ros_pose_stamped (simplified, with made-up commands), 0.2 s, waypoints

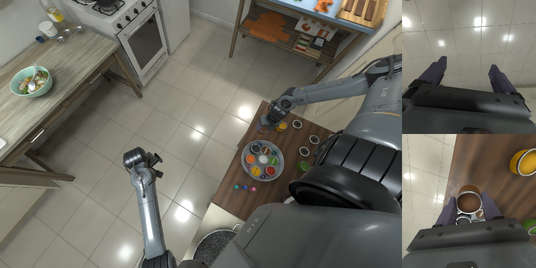R 194 -554 93, 0 0 -100, -72 -70 0, 53. L 462 33 149, 0 0 -100, 0 100 0, 94. Base. Camera 199 -40 940, 25 -26 -93, -72 -69 0
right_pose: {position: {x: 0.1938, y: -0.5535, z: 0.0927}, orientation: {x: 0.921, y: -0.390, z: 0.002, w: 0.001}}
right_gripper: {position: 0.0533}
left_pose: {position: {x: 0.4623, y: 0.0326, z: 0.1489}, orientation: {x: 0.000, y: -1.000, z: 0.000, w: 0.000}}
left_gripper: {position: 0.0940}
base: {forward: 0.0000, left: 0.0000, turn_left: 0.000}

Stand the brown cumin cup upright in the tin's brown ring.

right_pose: {position: {x: 0.1537, y: -0.5297, z: 0.0964}, orientation: {x: 0.921, y: -0.390, z: 0.000, w: -0.002}}
right_gripper: {position: 0.0472}
left_pose: {position: {x: 0.4622, y: 0.0330, z: 0.1489}, orientation: {x: 0.000, y: -1.000, z: 0.000, w: 0.000}}
base: {forward: 0.0001, left: 0.0000, turn_left: 0.000}
